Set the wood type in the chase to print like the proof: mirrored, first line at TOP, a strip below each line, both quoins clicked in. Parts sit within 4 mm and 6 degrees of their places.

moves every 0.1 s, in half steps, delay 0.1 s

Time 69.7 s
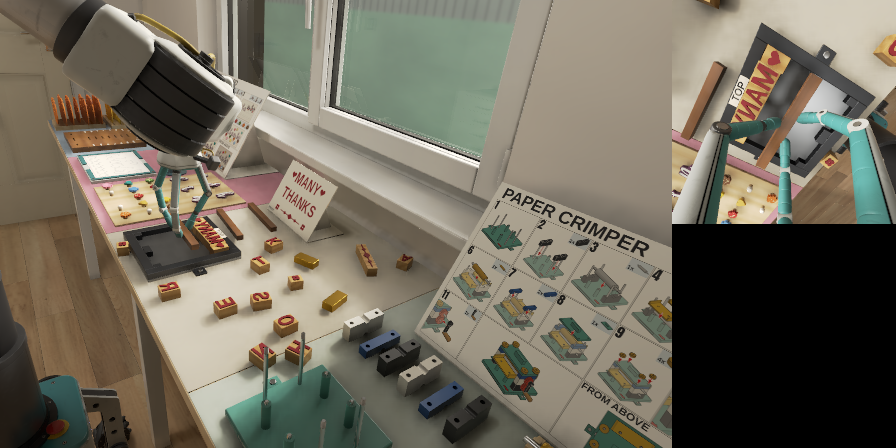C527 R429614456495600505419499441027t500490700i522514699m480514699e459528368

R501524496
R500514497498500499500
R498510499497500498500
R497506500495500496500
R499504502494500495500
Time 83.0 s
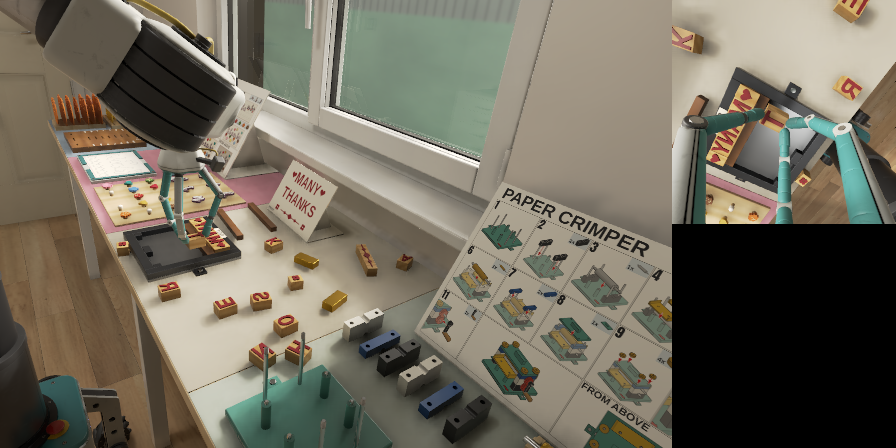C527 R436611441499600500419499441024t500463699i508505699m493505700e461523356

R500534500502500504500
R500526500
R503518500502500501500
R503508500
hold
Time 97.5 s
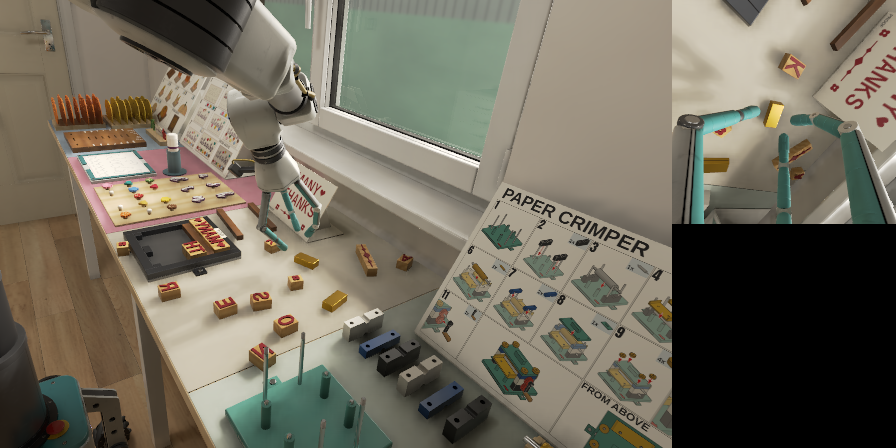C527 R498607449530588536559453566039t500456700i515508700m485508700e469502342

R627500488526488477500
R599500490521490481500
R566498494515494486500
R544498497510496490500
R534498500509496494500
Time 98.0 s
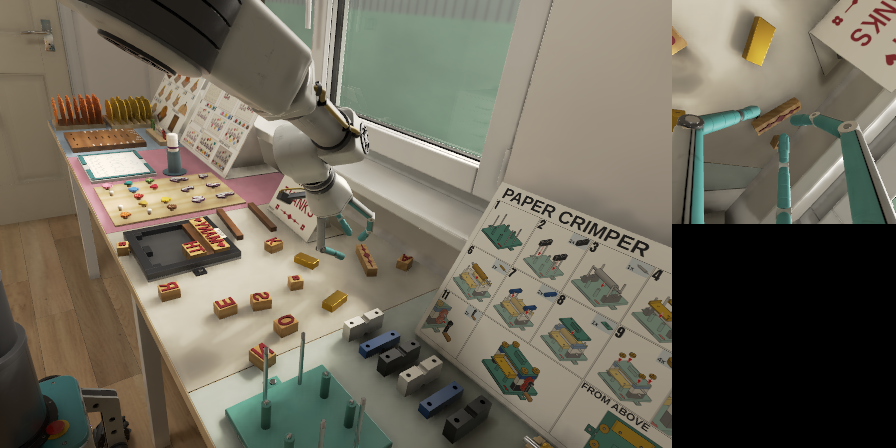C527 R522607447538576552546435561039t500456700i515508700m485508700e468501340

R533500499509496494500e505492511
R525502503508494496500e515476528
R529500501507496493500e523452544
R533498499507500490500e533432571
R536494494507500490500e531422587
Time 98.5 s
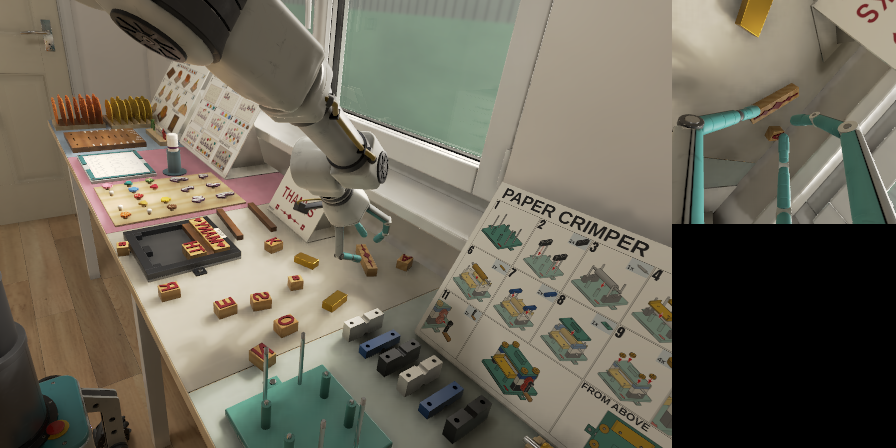C527 R530607448539571558541430558039t500456700i515508700m485508700e472495347

R534492490506498492500e522438575
R526494492506496495500e511468553
R524498490505498496500e506490539
R525498496505498496500e503500534
R527498497505498496500e500504527
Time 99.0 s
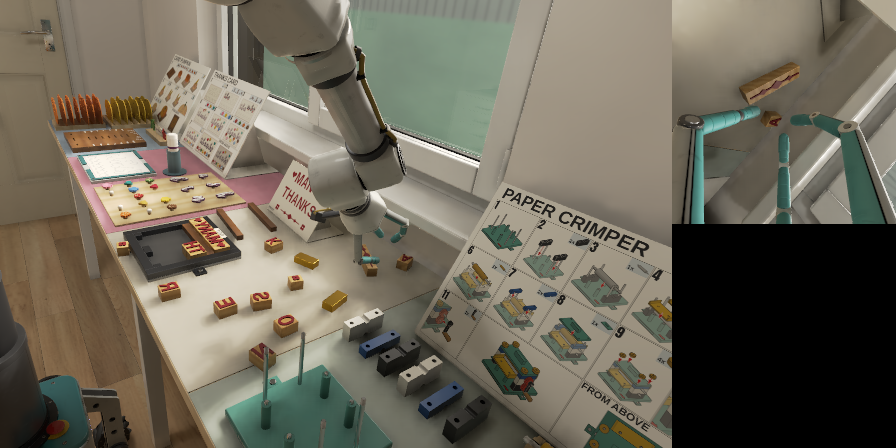C527 R538606447542566563536425555039t500456700i515508700m485508700e475487358

R531498498506496495500e498512526
R537500497507496493500e496524522
R535500496507496493500e496528519
R521498498505498496500e498522513
hold
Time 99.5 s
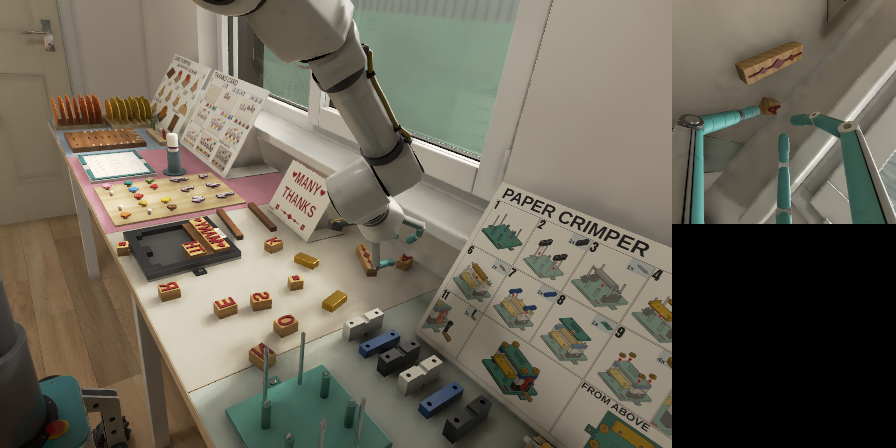C527 R546606447542561568532421552039t500456700i515508700m485508700e474491362

hold
hold
hold
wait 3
R494496501
hold
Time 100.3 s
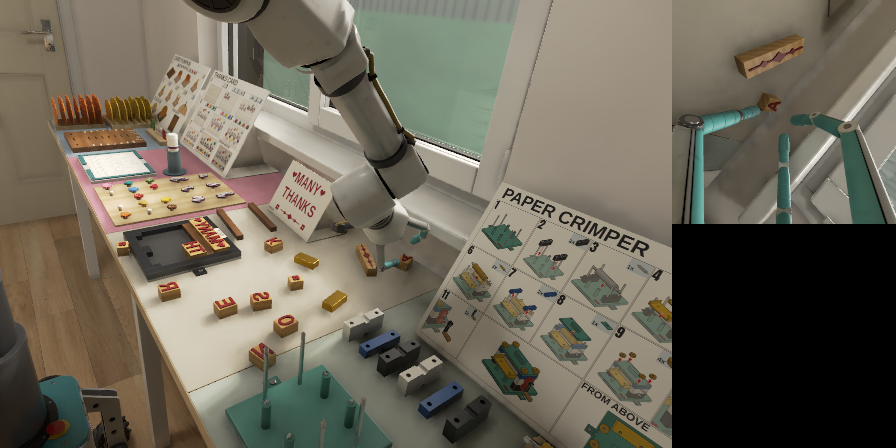C527 R547606447542560568532420551039t500456700i515508700m485508700e474491361

hold
R496496499
hold
Rt500508500i507504500m494504500
Rt500513502
Rt500523496
Rt500524495
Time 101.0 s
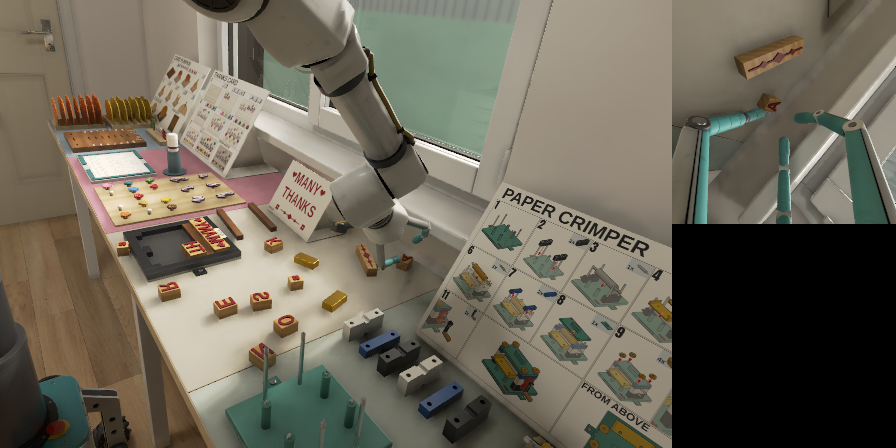C527 R547606447542560568532420551039t500471700i521512700m479512700e474491361

Rt500524493
Rt500523492
Rt500522490
Rt500521489
Rt500520488
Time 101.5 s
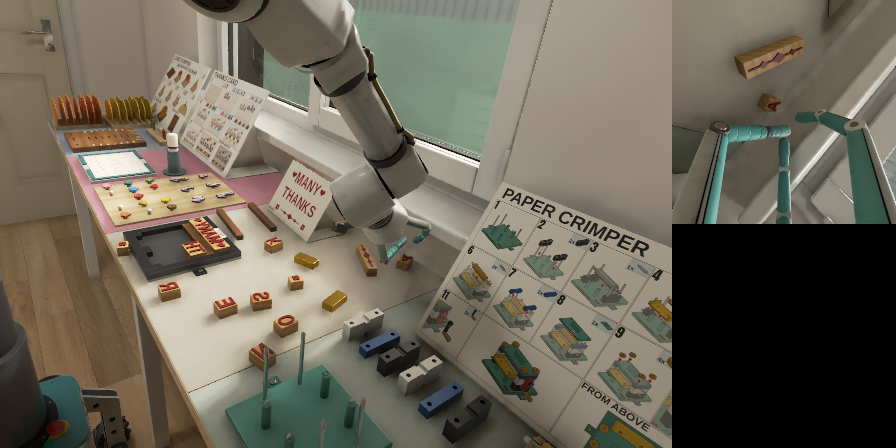C527 R547606447542560568532420551027t500510685i521512700m479512700e474491361

Rt500519487
Rt500518486
Rt500515488
Rt500513490
Rt500512492
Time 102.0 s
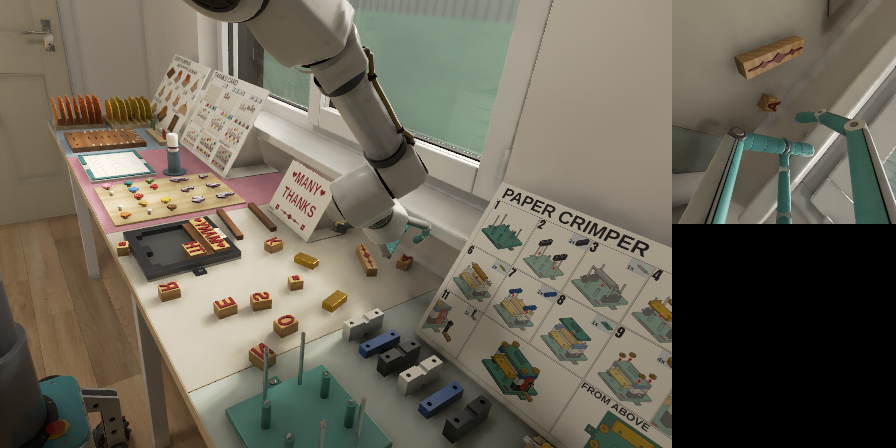C527 R547606447542560568532420551046t500539665i521512700m479512700e474491361

Rt500511492
R496508499t500511492
R496524499t500507495e493532510
R496542499e490554517
R496554499e485564521
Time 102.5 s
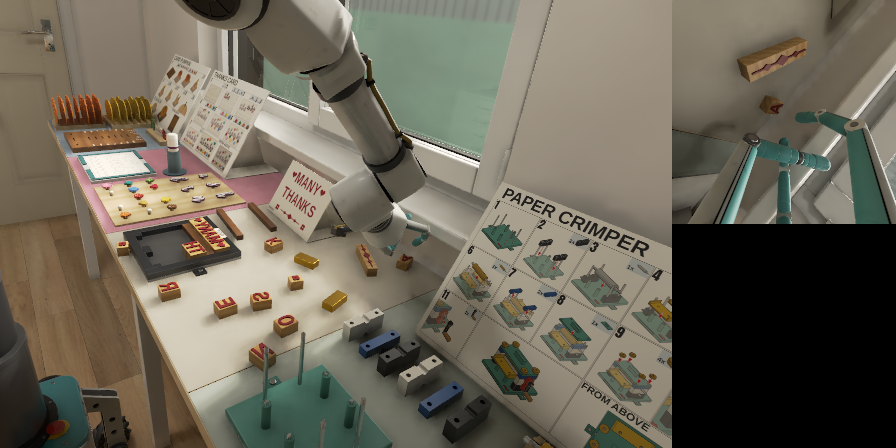C527 R546610447542560568532420552055t500553654i521512700m479512700e474495362

R496550499e484558523
R496540499
R497522500
hold
hold
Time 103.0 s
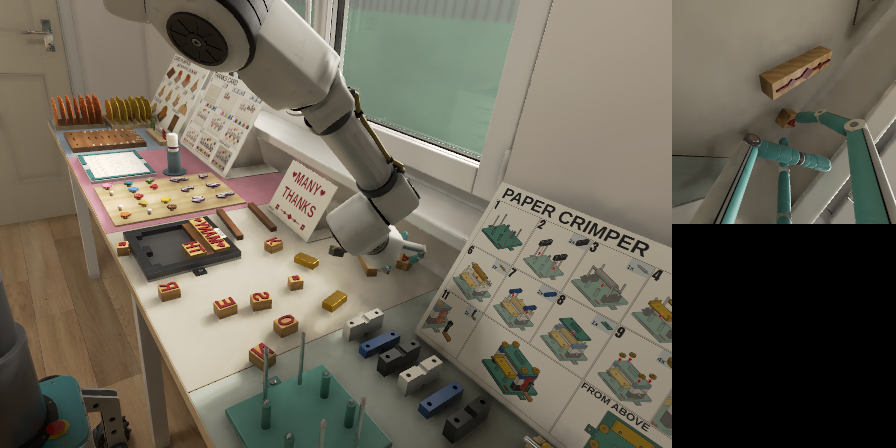C527 R546619446542560568532420551055t500553654i521512700m479512700e471503365

hold
hold
R503504510
R509512519500498500500
R510518527
R511520525500498500500
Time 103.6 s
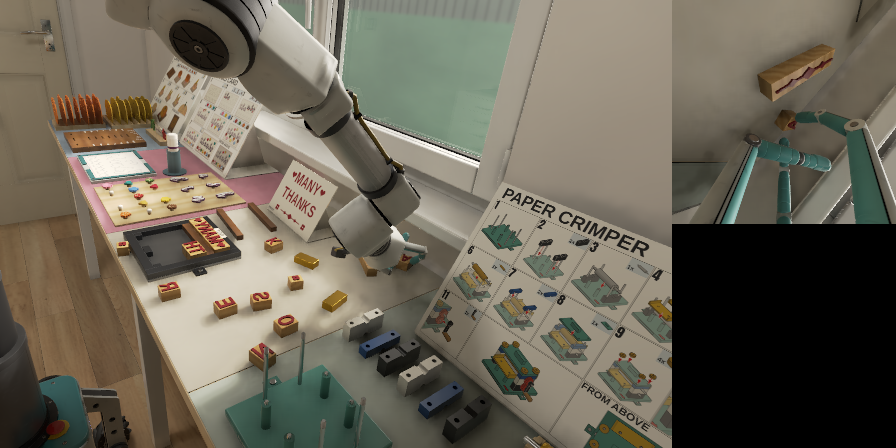C527 R548621449541560568531420552055t500553654i521512700m479512700e470506371

R508516523
R507512517
R502506511
hold
hold
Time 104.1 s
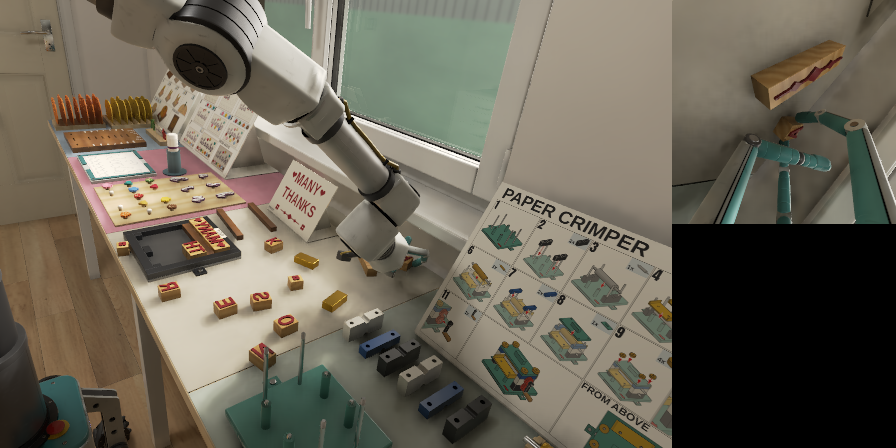C527 R550624453541560569531420552055t500553654i521512700m479512700e467511379

hold
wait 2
Ri496498500m504498500
hold
hold
Ri498499499
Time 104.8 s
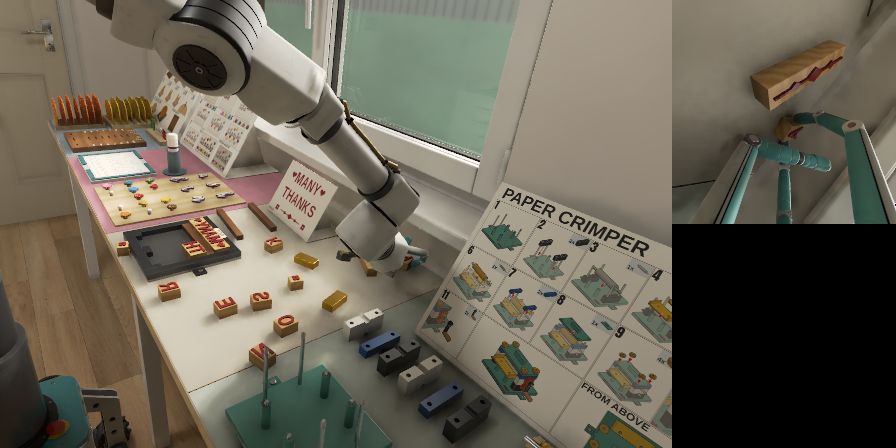C527 R550624453541560568531420552051t500553654i519511700m482511700e467511379

Ri496498499m503498500
Ri495497498m504498499
Ri494497498m505497499
Ri494497497m505497498
Rm506497498
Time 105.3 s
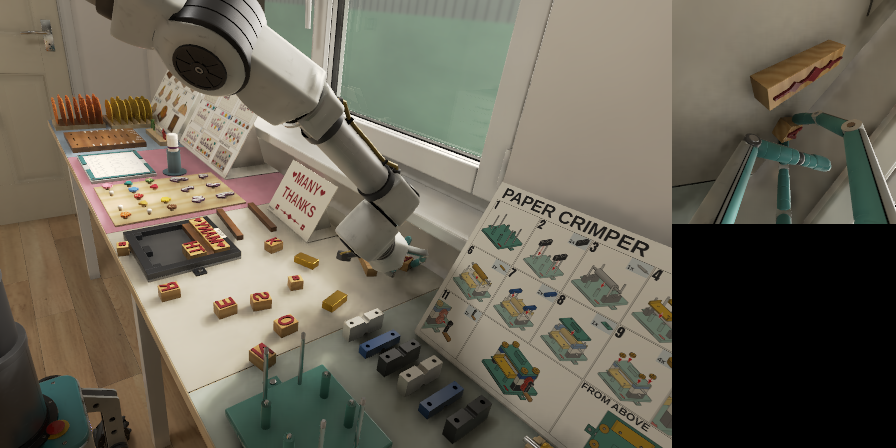C527 R550624453541560568531420552049t500553654i517509699m482509700e467511379

Ri494499498m507498497
hold
hold
R487484483
R478470469
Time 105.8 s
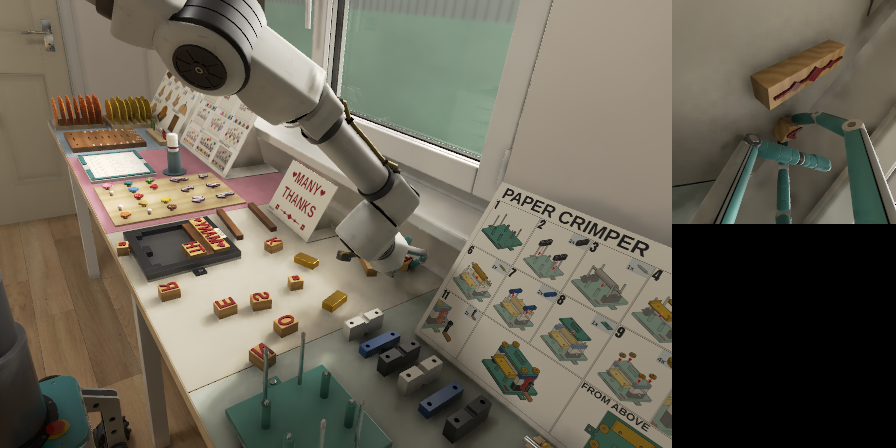C527 R550624452541560568531420552049t500553654i517509698m482509699e467511378

R471454452
R464448447
R461444445
R453448452
R431458480
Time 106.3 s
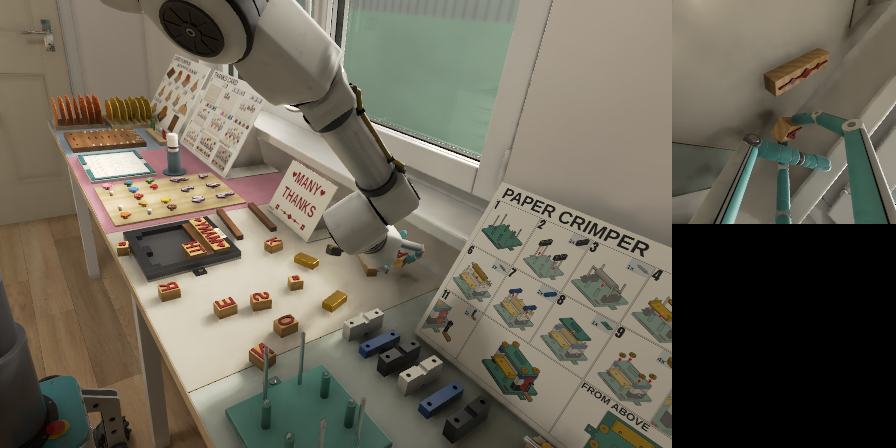C527 R543614441542560568531420552049t500553654i517509698m482509699e472498355

R409470513
R406482538
R418490545
R428496545
R431502544
